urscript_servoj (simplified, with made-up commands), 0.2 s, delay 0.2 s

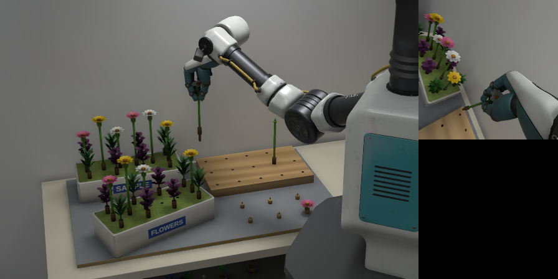R joints 51 29 66 17 -80 0, 617 -504 246, 0 -6 -100, 97 -25 2, 0, tips 15 41 123, 24 53 125, 6 49 122, -10 42 57, -22 41 51. Torso joints 376. Base. Camera -162 1010 989, 40 -80 -46, -90 -43 -2
servoj([0.8847, 0.5115, 1.1571, 0.3015, -1.3958, 0.0020])
rq_move(255)
set_thumb([0.015, 0.041, 0.123])
set_index([0.024, 0.053, 0.125])
set_middle([0.006, 0.049, 0.122])
set_ring([-0.010, 0.042, 0.057])
set_little([-0.022, 0.041, 0.051])
set_torso([0.376])
set_base([0.000, 0.000, 0.0000])

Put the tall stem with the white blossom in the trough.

servoj([0.8757, 0.3912, 1.3805, 0.2760, -1.5896, -0.0310])
set_thumb([0.017, 0.049, 0.120])
set_index([0.023, 0.050, 0.123])
set_middle([0.006, 0.049, 0.123])
set_little([-0.021, 0.041, 0.052])
set_base([0.000, 0.000, -0.0001])
